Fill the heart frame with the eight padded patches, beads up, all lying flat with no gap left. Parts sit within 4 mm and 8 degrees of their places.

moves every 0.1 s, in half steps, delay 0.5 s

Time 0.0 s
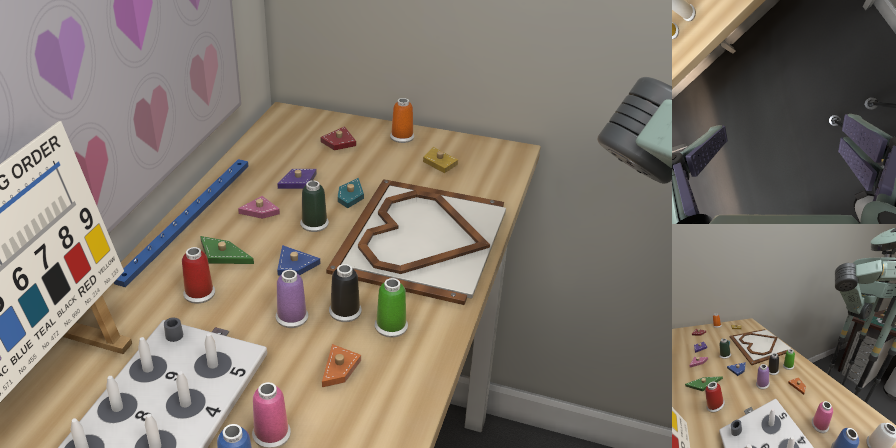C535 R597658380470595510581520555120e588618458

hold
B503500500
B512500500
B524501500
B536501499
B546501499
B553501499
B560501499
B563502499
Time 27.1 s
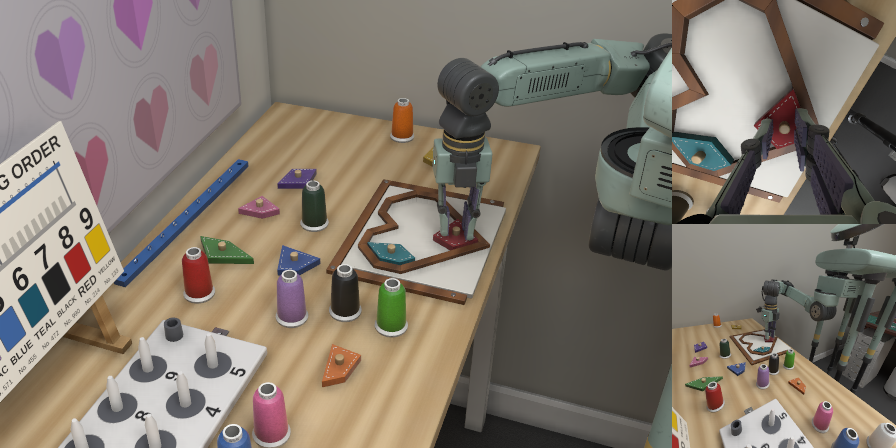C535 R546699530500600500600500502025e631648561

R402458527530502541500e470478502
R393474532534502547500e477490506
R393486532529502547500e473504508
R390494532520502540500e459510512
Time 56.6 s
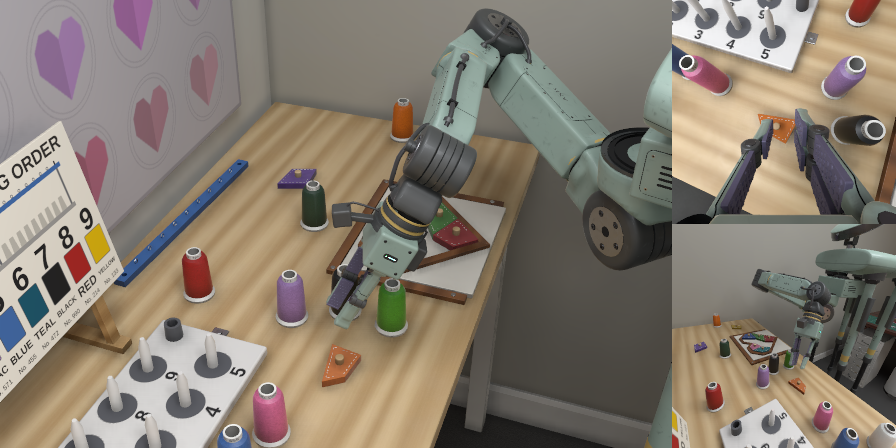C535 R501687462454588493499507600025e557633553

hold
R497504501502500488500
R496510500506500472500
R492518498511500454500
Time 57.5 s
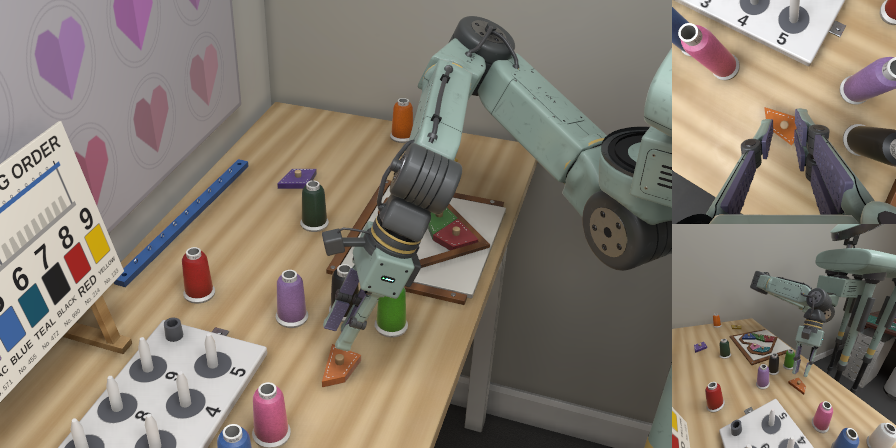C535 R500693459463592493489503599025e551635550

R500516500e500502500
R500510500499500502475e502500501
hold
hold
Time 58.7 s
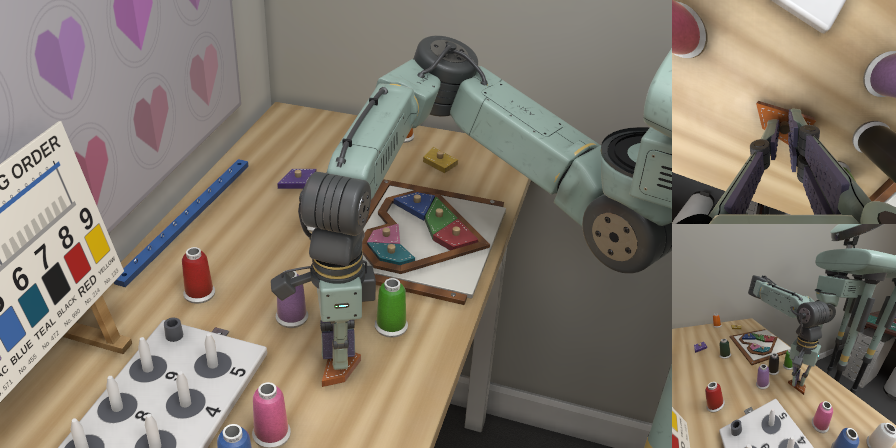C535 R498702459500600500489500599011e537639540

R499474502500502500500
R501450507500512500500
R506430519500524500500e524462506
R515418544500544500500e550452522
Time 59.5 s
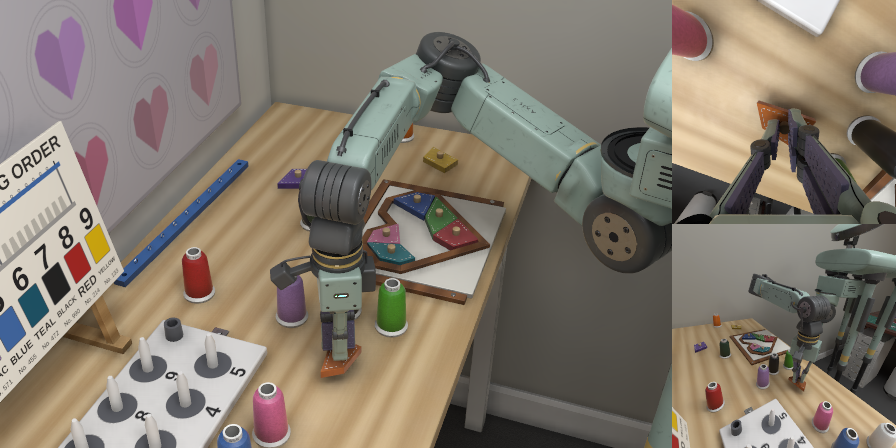C535 R498698459500600500491500600010e539636540

R538482620500578500500e620488547
R537492622500578500500e621492537
R538500624501578498500e617494526
R538504624501578498500e613496517
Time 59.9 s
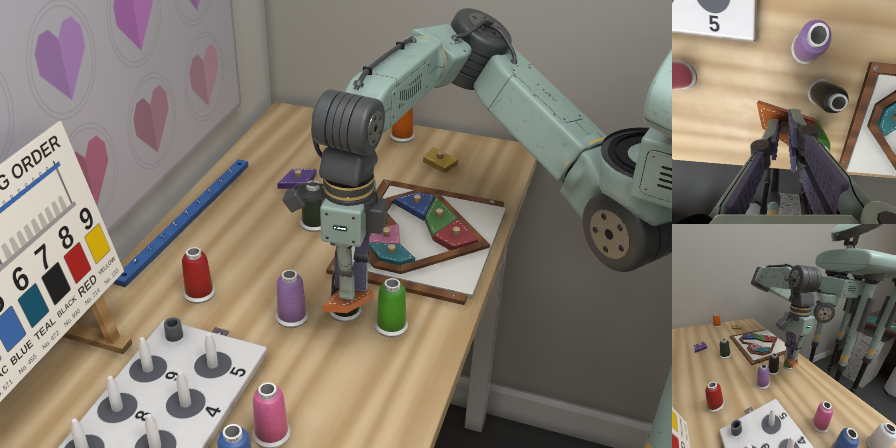C535 R502680474499600500534500594010e552630549

R537508622501578498500e605498510
R537518622501578498500e597502504
R537528619503576499500e587504498
R532540605503574499500e574506496
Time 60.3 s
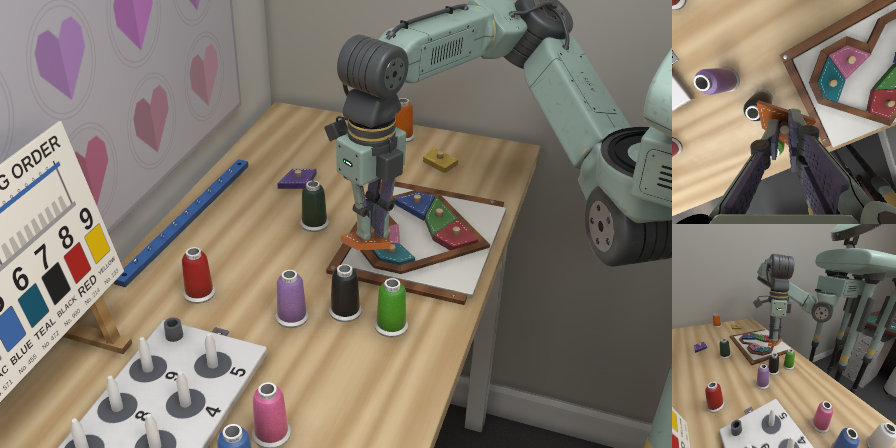C535 R510675499499600500580501560010e578628559

R527552587502568501500e554510497
R517560559502552501500e534514500
R510560532502534501500e517516502
R503544511500516500500e505512503
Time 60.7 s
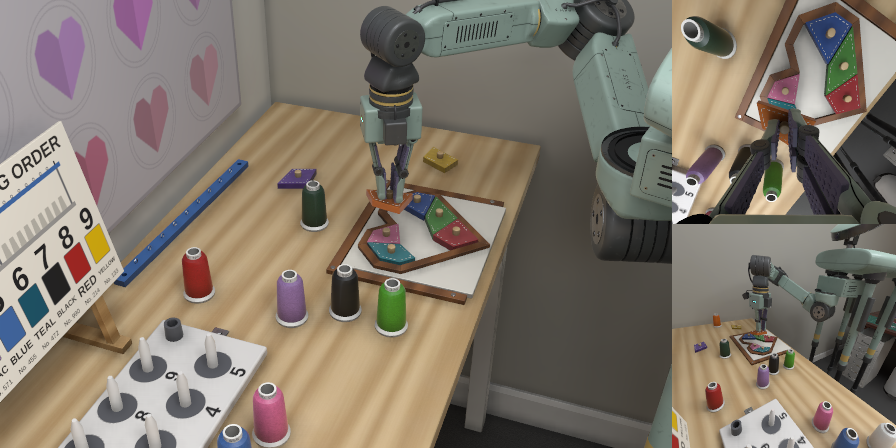C535 R519677526500600499600500504010e601628562

R501526503500504500500e498510504
R500512500
hold
hold
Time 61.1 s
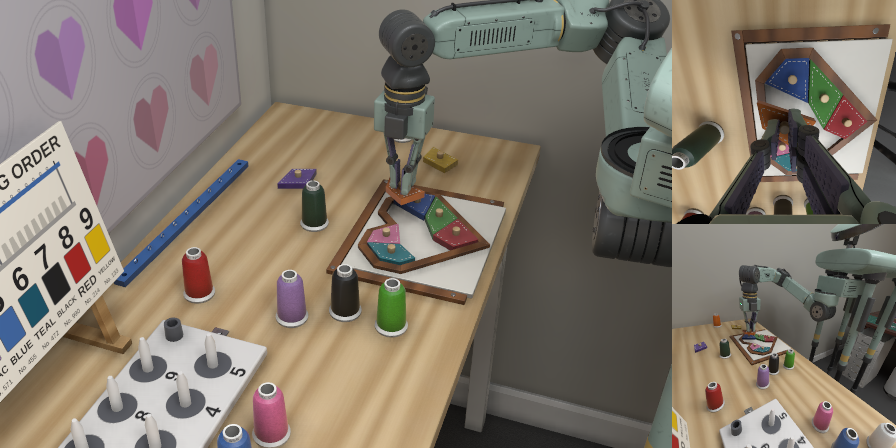C535 R525688545500600500590500457010e614631561

hold
R500502500
R501506498500498500500
R499508497
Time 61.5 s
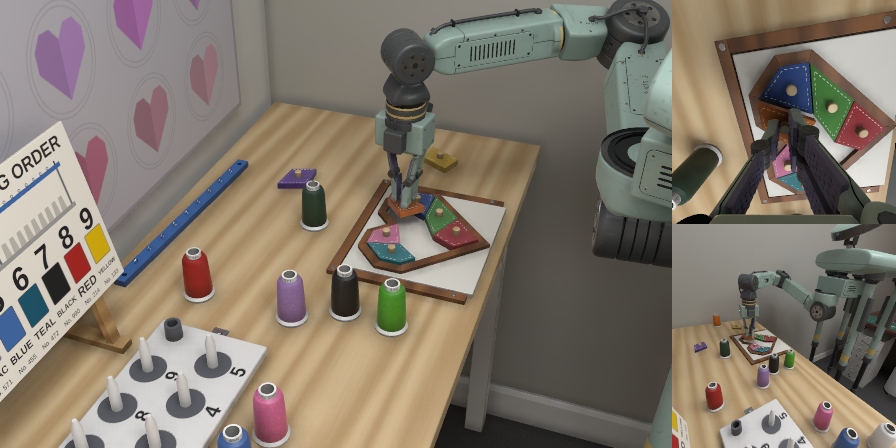C535 R525695547500600500587500450010e614633562

R498510499
R500512500
R500514500
R500512500
R499510502
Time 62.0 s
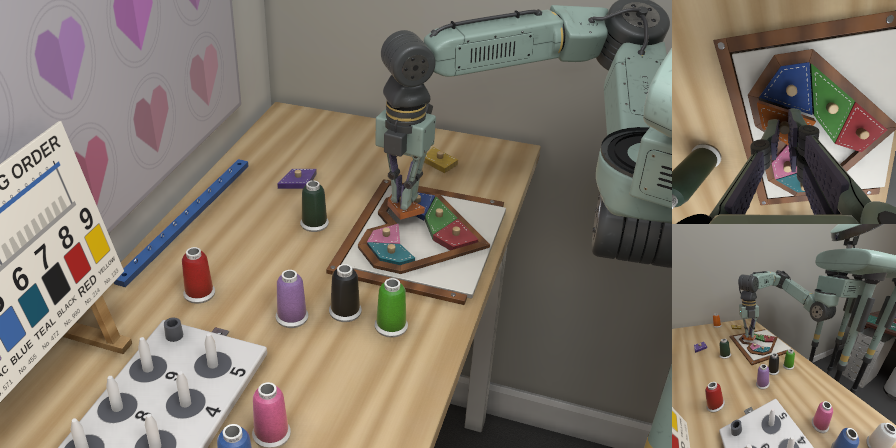C535 R525695546500600500587500451010e615633562

R499508502
R499506502
hold
hold
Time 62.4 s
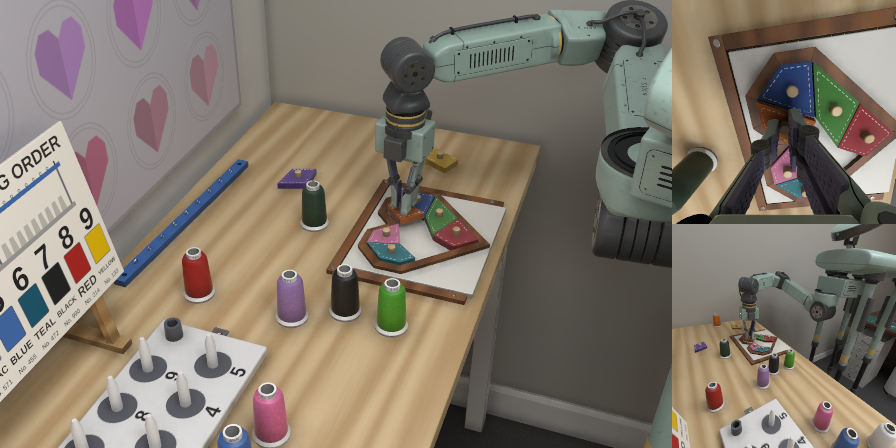C535 R525698546500600500587500451010e614635563

R500500500
hold
R500500500500500500515
hold
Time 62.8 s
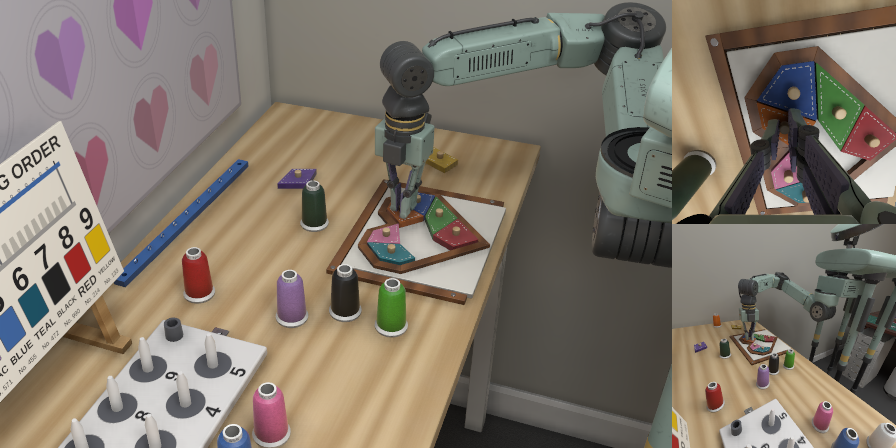C535 R525700547500600500587500451010e614636563

hold
hold
hold
hold
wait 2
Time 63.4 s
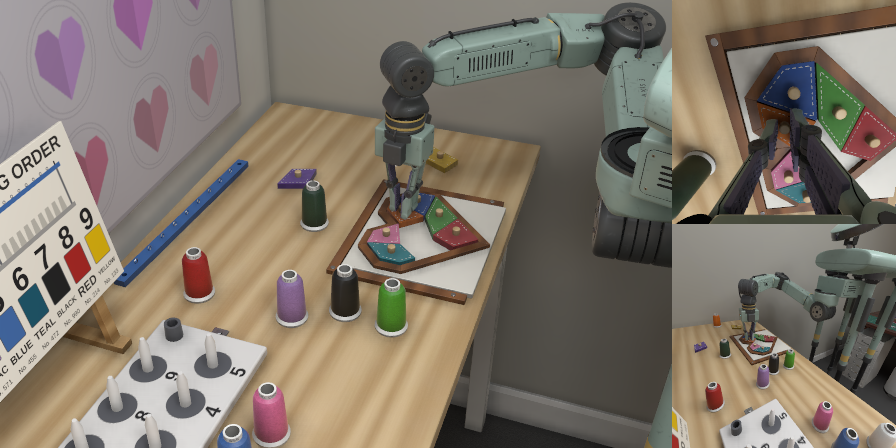C535 R525700547500600500587500451017e614636563

R500490500
R496478503502500501500
R481468515504496505500e491482495
R460466529509492509500e481482497
R435474547519486519500e475492500
R417484558529480527500e479504505
R408492567537476533500e484510505
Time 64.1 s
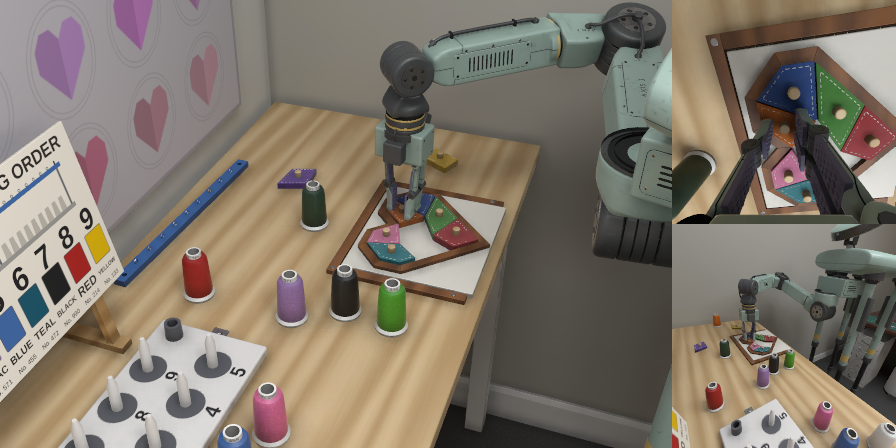C535 R525699547500600500587500451025e614636563

R407496569540474535500e486514506
R409500565541474533500e489518508
R419502559540476530500e489520508
R431502549535476523500e486518506
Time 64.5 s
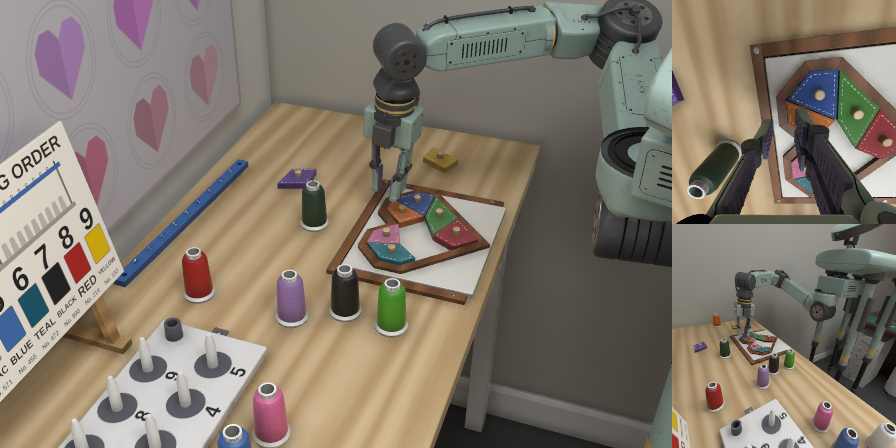C535 R517693553492599508590510457025e611633562

R446502537526480511500
R464502526516486504500
R478500516507490499500
R491500509
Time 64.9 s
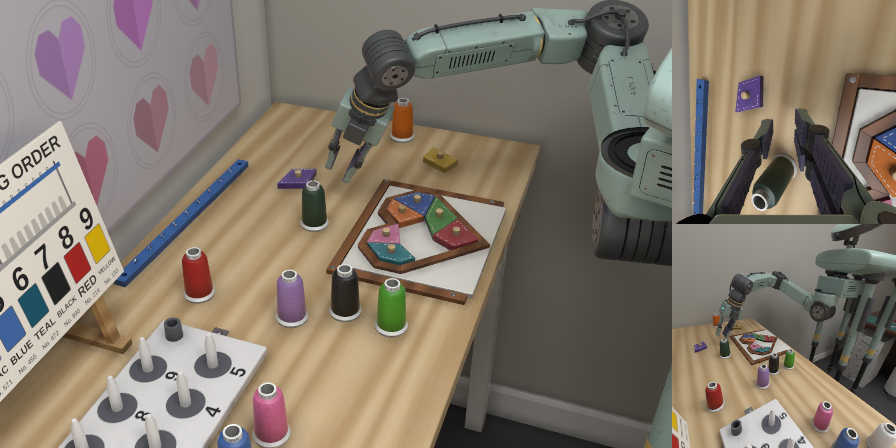C535 R498691567467589530590540480025e607635564

hold
R500500500502500501500
hold
R500500500
